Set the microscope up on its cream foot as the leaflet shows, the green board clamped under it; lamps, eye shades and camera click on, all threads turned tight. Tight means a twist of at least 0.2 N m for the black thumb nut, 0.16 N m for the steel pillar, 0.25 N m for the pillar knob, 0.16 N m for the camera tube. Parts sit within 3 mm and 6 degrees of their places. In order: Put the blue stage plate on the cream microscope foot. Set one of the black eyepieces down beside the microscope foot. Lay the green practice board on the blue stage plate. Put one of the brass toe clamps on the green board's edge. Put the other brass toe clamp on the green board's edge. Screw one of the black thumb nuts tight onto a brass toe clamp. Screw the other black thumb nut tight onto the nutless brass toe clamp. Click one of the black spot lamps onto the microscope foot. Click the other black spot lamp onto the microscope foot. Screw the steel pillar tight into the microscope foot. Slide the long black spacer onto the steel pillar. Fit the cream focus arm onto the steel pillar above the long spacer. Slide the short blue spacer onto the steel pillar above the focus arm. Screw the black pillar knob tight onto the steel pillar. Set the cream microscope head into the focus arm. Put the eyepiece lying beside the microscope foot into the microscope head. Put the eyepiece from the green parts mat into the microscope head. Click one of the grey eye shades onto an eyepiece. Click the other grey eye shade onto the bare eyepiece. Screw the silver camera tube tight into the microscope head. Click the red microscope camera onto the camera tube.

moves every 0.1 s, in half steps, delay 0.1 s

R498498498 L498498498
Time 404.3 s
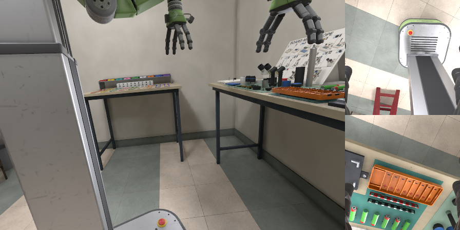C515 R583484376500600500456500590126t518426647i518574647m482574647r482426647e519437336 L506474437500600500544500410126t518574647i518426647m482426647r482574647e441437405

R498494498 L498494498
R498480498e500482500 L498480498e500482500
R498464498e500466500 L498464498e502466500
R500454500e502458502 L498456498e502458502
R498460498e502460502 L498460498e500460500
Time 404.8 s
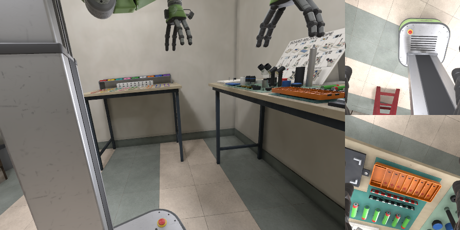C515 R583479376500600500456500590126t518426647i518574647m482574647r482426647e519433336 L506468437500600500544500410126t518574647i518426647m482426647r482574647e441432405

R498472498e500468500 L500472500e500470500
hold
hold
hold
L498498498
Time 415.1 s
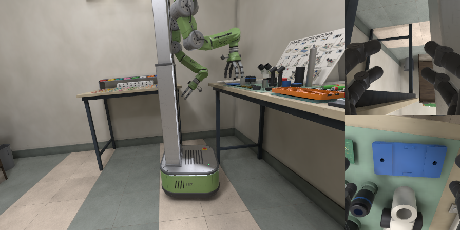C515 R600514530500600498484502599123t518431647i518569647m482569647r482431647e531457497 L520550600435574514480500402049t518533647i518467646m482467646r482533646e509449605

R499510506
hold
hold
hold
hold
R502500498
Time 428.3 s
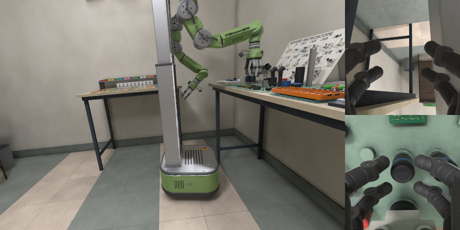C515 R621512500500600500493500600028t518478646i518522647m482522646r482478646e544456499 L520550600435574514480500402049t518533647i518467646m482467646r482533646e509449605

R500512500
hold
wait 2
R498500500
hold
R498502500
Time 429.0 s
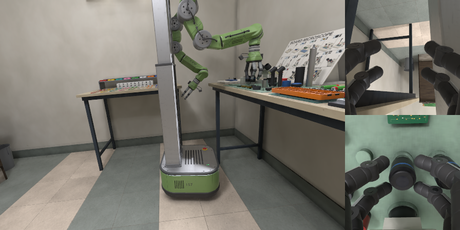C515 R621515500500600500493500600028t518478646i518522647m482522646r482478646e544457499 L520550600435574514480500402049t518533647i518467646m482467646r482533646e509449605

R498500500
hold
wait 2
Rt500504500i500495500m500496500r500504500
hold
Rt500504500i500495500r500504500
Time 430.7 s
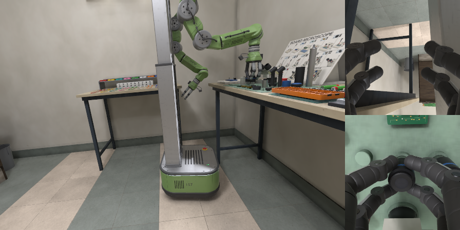C515 R621515501500600500493500600003t519490645i518509645m482510645r482489645e544457499 L520550600435574514480500402049t518533647i518467646m482467646r482533646e509449605

R500478500t499515493i500477488r500523488
R498468500i500478488m500479489r500524488
R498464500
R500470500
hold
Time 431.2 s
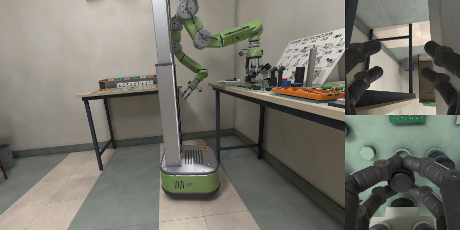C515 R621509501501600500493500600000t520494644i518508645m482509644r482489645e544456499 L520550600434574514480500402049t518533647i518467646m482467646r482533646e509449605

hold
hold
hold
R494474511
R487448525
R477430548
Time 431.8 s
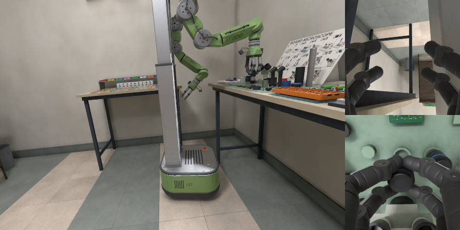C515 R620506501500600500493500600000t520494644i518508645m482509644r482489645e544455499 L520550600434574514480500402049t518533647i518467646m482467646r482533646e509449605

R465428570
R455446591
R448474604
R445490611
R445500613
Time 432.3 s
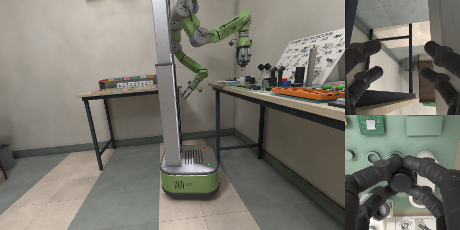C515 R611492521501600499493501600000t520494644i518508645m482509644r482489645e540452500 L520550600435574514480500402049t518533647i518467646m482467646r482533646e509449605

R445510611502500500500
R446522607
R455548591502500500500
R465574570
R475574548
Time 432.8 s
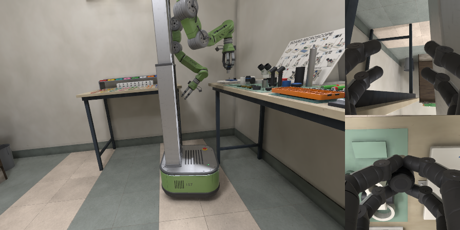C515 R598497549501600499493502600000t520494644i518508645m482509644r482489645e539456503 L520550600435574514480500402049t518533647i518467646m482467646r482533646e509449605

R486558529
R493532514
R496510503
hold
hold
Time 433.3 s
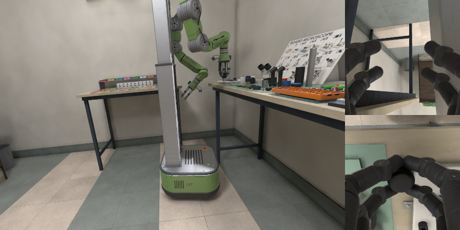C515 R594510557501600499493501600000t520494644i518508645m482509644r482489645e539459504 L520550600435574514480500402049t518533647i518467646m482467646r482533646e509449605

hold
hold
hold
R502500498
hold
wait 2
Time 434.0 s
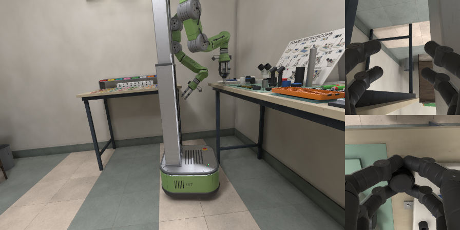C515 R594510556501600500493500600000t520494644i518508645m482509644r482489645e539459504 L520550600435574514480500402049t518533647i518467646m482467646r482533646e509449605

R500516500500500498500
R498532498
R498530498
R500520498
R500510500
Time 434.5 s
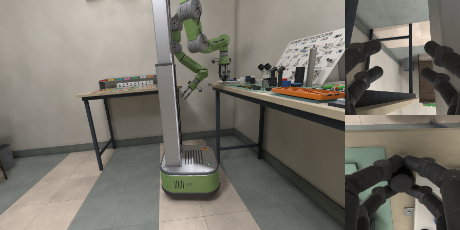C515 R594515556502600499493501600000t520494644i518508645m482509644r482489645e538460503 L520550600435574514480500402049t518533647i518467646m482467646r482533646e509449605

hold
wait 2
Rt499509495i500481490m500482491r500521490
Rt499499499i500493496m500494497r500509496
Rt499488502i500509500m500508501r500494500
Rt499485503i500514502m500513502r500489501
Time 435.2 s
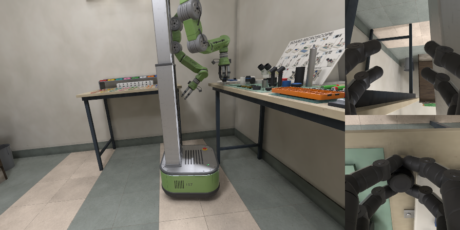C515 R594516557502600499493501600000t520492644i518508645m482509645r482488646e538460503 L520550600435574514480500402049t518533647i518467646m482467646r482533646e509449605

Rt499485503i500516502m500515502r500489501
Rt499491502i500511502m500510502r500491501
Rt499498500i500504500m500503500r500497500
hold
Ri500499500m500499500r500501500
Rt500501500
R500490498
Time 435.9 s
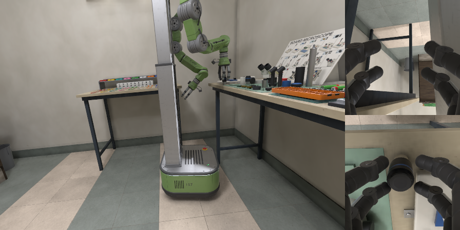C515 R594516557502600499493501600030t518477647i518523646m482522646r482477646e538460503 L520550600435574514480500402049t518533647i518467646m482467646r482533646e509449605

R500470498
R500456498
R498454498
R500466500
R500484500
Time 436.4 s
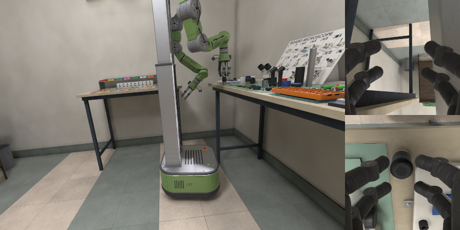C515 R594507556502600500493500600029t518478647i518522647m482522647r482477646e538459504 L520550600435574514480500402049t518533647i518467646m482467646r482533646e509449605

hold
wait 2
Rt500497501i500502501m500502501r500498501
Rt500485504i500515504m500515504r500486504
Rt500467504i500533504m500533504r500467504
Rt500459500i500544500m500544500r500457500
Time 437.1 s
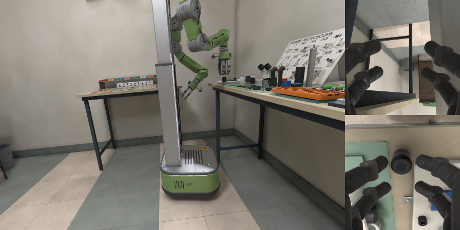C515 R594506556502600499493501600045t518469649i518530649m482530649r482470649e539459504 L520550600435574514480500402049t518533647i518467646m482467646r482533646e509449605

Rt500464496i500538496m500538496r500462496
hold
Rt500490497
hold
Rt500499500
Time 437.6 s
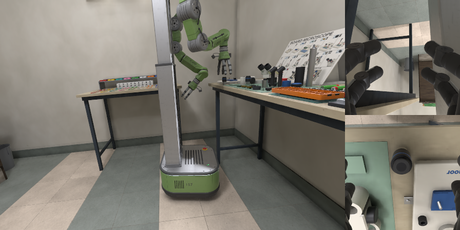C515 R594506556502600499493501600126t518426647i518574647m482573647r482427647e539459504 L520550600435574514480500402049t518533647i518467646m482467646r482533646e509449605

hold
R503500483500488500500t500511500i500495500m500495500r500505500
R507500456500470500500t500513500i500489500m500489500r500511500
R511500422500452500500i500489500m500489500r500512500
R513500395500434500500t500507499i500490499m500490499r500511499
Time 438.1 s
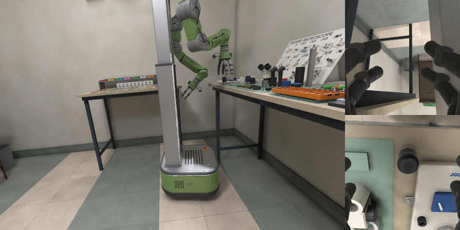C515 R595506550502600500478501597113t518437647i518566647m482566647r482434647e535458500 L520550600435574514480500402049t518533647i518467646m482467646r482533646e509449605

R515500381498424500500t500506500i500490500m500490500r500511500
R517500374498420500500t500505500i500489500m500489500r500511500
R517502374498418500500t500505500i500489500m500488500r500512500
R517504374496416501500t500506500i500489500m500489500r500512498e476480503 Le500502500
R516518389496414501500t500507500i500489495m500489495r500512493
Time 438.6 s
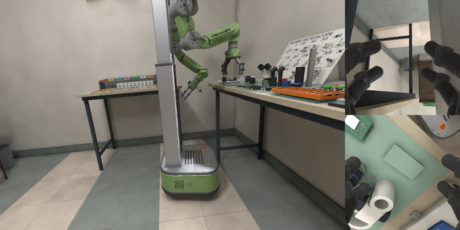C515 R599506521501600502424500565091t518445647i518552647m482551647r482450647e526456496 L520550600435574514480500402049t518533647i518467646m482467646r482533646e509449605

R515544411496414501500t500508500i500489491m500488490r500512487
R508562441496424499500t500508498i500488485m500488484r500511486
R504564471498440498500t500509495i500491488m500493490r500504493
R502548491498462498500t500509491i500496493m500497493r500503495
Rt500510488i500498497m500498498r500501498
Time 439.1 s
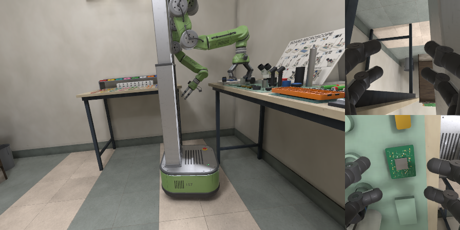C515 R602518501500600501400500499060t518457645i518533633m482533633r482468632e525455498 L520550600435574514480500402049t518533647i518467646m482467646r482533646e509449605

R498504500t500510492i500499499r500502499
Rt500507500i500492497m500492497r500508497
Rt500498501i500499500m500499500r500501500
R500500500500500500500t500500496i500501500m500501500r500499500
Rt500500497i500498500m500498500r500501500
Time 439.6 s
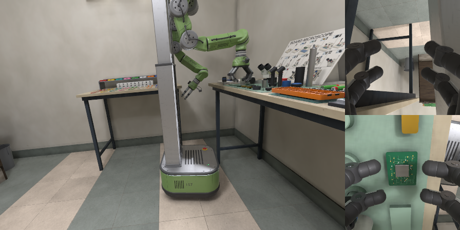C515 R602521501500600500400500493043t518469636i518527629m482527630r482473629e525456498 L520550600435574514480500402049t518533647i518467646m482467646r482533646e509449605

R500502500t500502496i500502500m500502500r500498500
R500512500
R500524500i500503501r500497501
R500526500
R500522502
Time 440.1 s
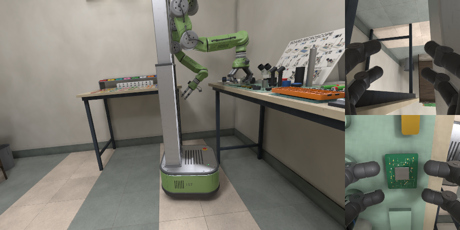C515 R602523501500600500400500493045t518469631i518530630m482530630r482470630e525456498 L520550600435574514480500402049t518533647i518467646m482467646r482533646e509449605

R500514500
hold
hold
hold
Rt500506500i500495500m500495501r500505500
hold
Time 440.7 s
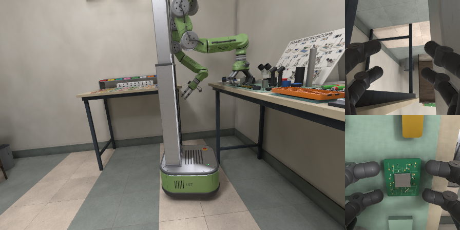C515 R602526501500600500400500493045t518470631i518531631m482531630r482469631e525457498 L520550600435574514480500402049t518533647i518467646m482467646r482533646e509449605

Ri500495500m500495500r500505500
Rt500503500i500495500m500495500r500505500
hold
Rt500498499i500498499m500498499r500502499
Rt500500499i500495498m500495498r500505498
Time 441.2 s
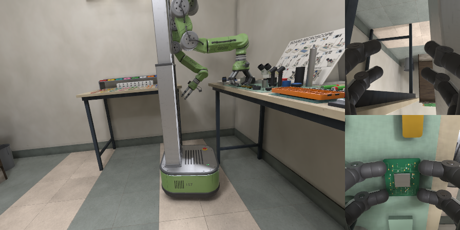C515 R602526501500600500400500493032t518476631i518524631m482524631r482475631e525457498 L520550600435574514480500402049t518533647i518467646m482467646r482533646e509449605

Rm500494498r500506498
R500496500t500502499m500495498r500506498
R500488500m500495498
R500480500
R498478500t500500502i500503502m500499500r500502500
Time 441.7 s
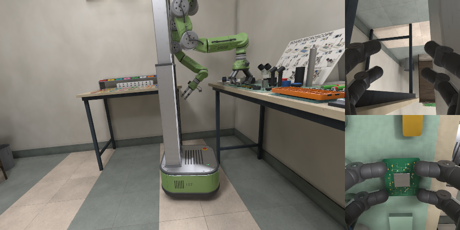C515 R602525501500600500400500493027t518477629i518520629m482524631r482475631e525456498 L520550600435574514480500402049t518533647i518467646m482467646r482533646e509449605

R498484500t500500502
Rt500500501r500503499
Rm500498499r500503499
hold
Rr500504499
R500484502m500497499
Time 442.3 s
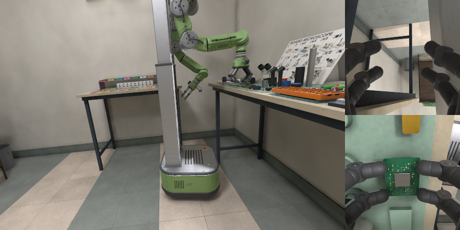C515 R602522501500600500400500493030t518477631i518523631m482524631r482476631e525456498 L520550600435574514480500402049t518533647i518467646m482467646r482533646e509449605

R502456508
R505442534m500496499r500504498
R513448573
R519464604
R523484622500502500500m500495498r500504498
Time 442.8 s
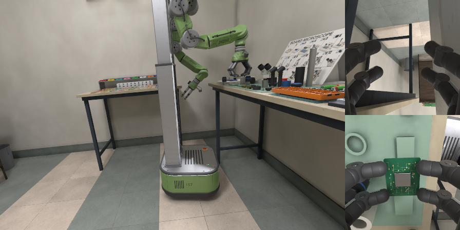C515 R604511512501600499400501493030t518477630i518523631m482525631r482476631e530455497 L520550600435574514480500402049t518533647i518467646m482467646r482533646e509449605

R524496628
R524500628m500494498r500505498
R524500628m500494497
R523500626
R524500628502500500500m500493497
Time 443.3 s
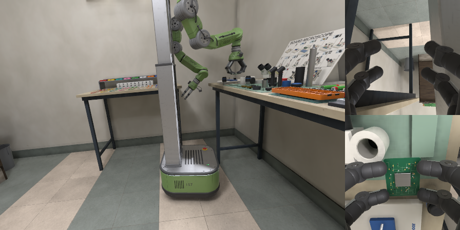C515 R610510542500600499400500494030t518477630i518523631m482525631r482476631e543455504 L520550600435574514480500402049t518533647i518467646m482467646r482533646e509449605

R522500628
R521506624m500493497r500506498
R523514622
R519520606m500492497
R515518583502500498500r500507497
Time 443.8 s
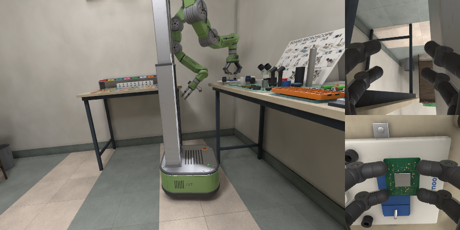C515 R616512576500600498400500494030t518477630i518523631m482524631r482476631e560449524 L520550600435574514480500402049t518533647i518467646m482467646r482533646e509449606

R506514550
R502506520
Rm500492497
hold
Rm500491496r500508496
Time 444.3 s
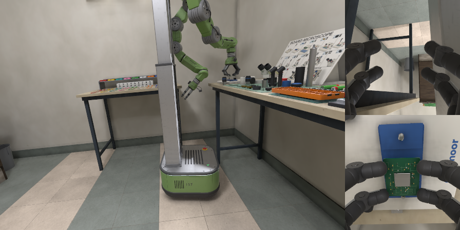C515 R618515588501600498400501494030t518477630i518523631m482524631r482476631e565445533 L520550601435574514480500402049t518533647i518467646m482467646r482533646e509449606

hold
R498504500r500509496
R498512500
R500520498m500490496
R499524496502500502500
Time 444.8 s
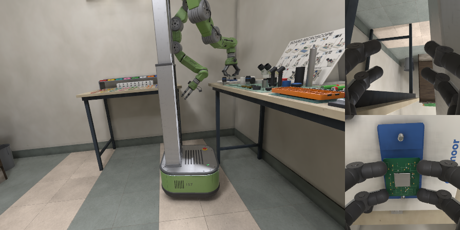C515 R618516588501600499400501494030t518477630i518523631m482524631r482476631e565445533 L520550600434574514480500402049t518533647i518467646m482467646r482533646e509449605

R499524496r500510496
R500520498
R498516498m500489496
R498508498
Rr500511495
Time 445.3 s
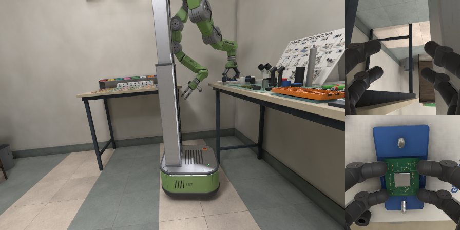C515 R618522588500600499400500494030t518477630i518523631m482524631r482476631e566445533 L520550600434574514480500402049t518533647i518467646m482467646r482533646e509449605

Rm500489495
hold
Rm500488495
Rr500512495
hold
R497500496
hold
Rm500487495r500513495
Rr500513494
hold
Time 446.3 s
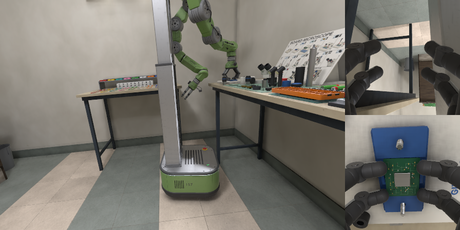C515 R618522588500600499400500494030t518477630i518523631m482524631r482475631e566445533 L520550600435574514480500402049t518533647i518467646m482467646r482533646e509449605

Rm500487494
R500498498500498500500r500514494
Rm500486494
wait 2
Rt500495500i500506499m500491494r500509494
Rt500494500i500507500m500493495r500507495
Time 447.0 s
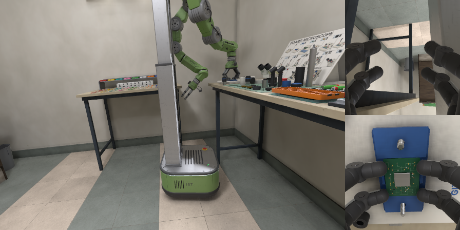C515 R618522588500600499400500493030t518477630i518523631m482524631r482475631e566445533 L520550600434574514480500402049t518533647i518467646m482467646r482533646e509449605

Rm500495495r500506495
Rt500497500i500503500r500505496
Rm500496497
Rm500497498r500504497
Rm500498498r500503498
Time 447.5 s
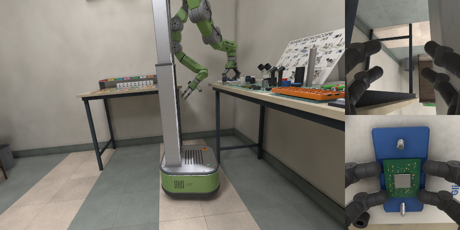C515 R618522588500600499400500493043t518470630i518529631m482525629r482475628e566445533 L520550600434574514480500402049t518533647i518467646m482467646r482533646e509449605

Rm500498499r500502499
Rm500499499r500501500
Rm500499500r500500501
R500492500m500500501r500499501
R500476500m500501501r500498501
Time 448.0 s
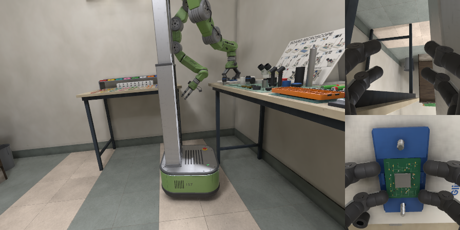C515 R618522588500600499400500493043t518470630i518529631m482525628r482475628e566445533 L520550600434574514480500402049t518533647i518467646m482467646r482533646e509449605

R498466498m500503502r500496502
R498464498m500504502
R498472498r500497501
R500486498
hold
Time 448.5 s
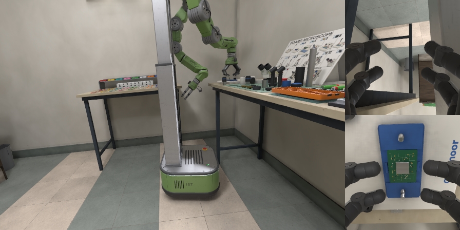C515 R618515588500600500400500493043t518470630i518529631m482529631r482471630e565445532 L520550600434574514480500402049t518533647i518467646m482467646r482533646e509449605

hold
hold
Rt500499502i500501502m500502502r500498502
Rt500491509i500510509m500510509r500490509
Rt500476516i500526516m500526516r500474516
Rt500466514i500537514m500537514r500463514
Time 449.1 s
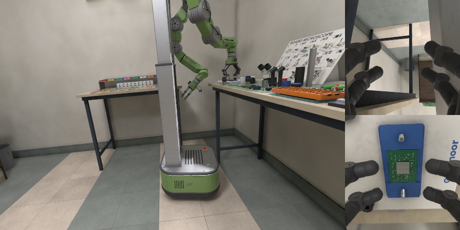C515 R618515588500600499400500493064t518460640i518540640m482540640r482460640e565445532 L520550600434574514480500402049t518533647i518467646m482467646r482533646e509449605

Rt500467507i500533507m500533507r500467507
Ri500520500m500520500
Rt500490499r500492499
hold
Ri500501500
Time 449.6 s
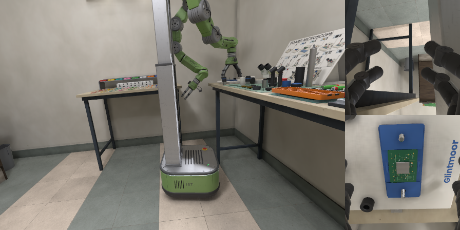C515 R618515588500600499400500493126t518426647i518574646m482574647r482426647e565445532 L520550600434574514480500402049t518533647i518467646m482467646r482533646e509449605

Rt500506499i500494500m500495500r500505500
Rt500512500i500488500m500489500r500511500
Rt500512500i500488500m500488500r500512500
Rt500510500i500489500m500489500r500511500
Rt500506500i500488500m500489500r500511500
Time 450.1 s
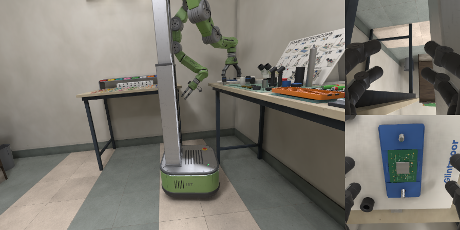C515 R618515588500600499400500493108t518438647i518562647m482562647r482438647e565445532 L520550600434574514480500402049t518533647i518467646m482467646r482533646e509449605

Rt500505500i500488500m500489500r500511500
Rt500505500i500488500m500489500r500511500
Rt500506500i500488500m500489500r500511500
Rt500507500i500488500m500488500r500511500
Rt500508500i500488500m500488500r500512500
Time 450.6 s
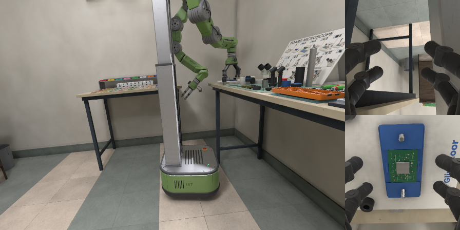C515 R618515588500600499400500493078t518449647i518543647m482544647r482455647e565445532 L520550600434574514480500402049t518533647i518467646m482467646r482533646e509449605

Rt500509500i500488500m500488500r500512500
Rt500509500i500488500m500488500r500512500
Rt500509500i500488500m500488500r500512500
Rt500510500i500495500m500495500r500506500
Rt500512500i500495500m500494500r500506500
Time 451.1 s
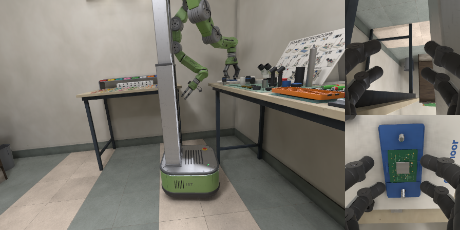C515 R618515588500600499400500493050t518461647i518527647m482529647r482471647e565445532 L520550600434574514480500402049t518533647i518467646m482467646r482533646e509449605

Rt500512500r500504500
Rt500502499i500495499m500495499r500505499
Rt500505498i500491497m500490497r500510497
Rt500501500i500499500m500499500r500501500
Rt500506499i500497499m500496499r500504499
